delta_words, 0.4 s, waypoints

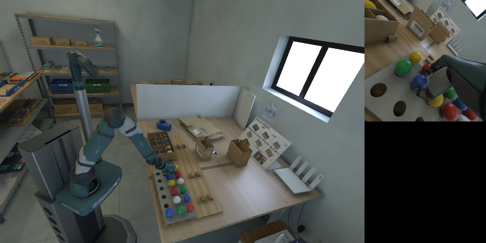R 2 931 850, 6 100 5, 91 -7 40, 25, tips 15 19 124, 15 74 126, 6 44 74. Base. Camera 1761, 5 51 86, 100 -10 0

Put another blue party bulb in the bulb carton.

R down 3 tipaway 0 close 15t501507499i501491498m500500497 B500500500
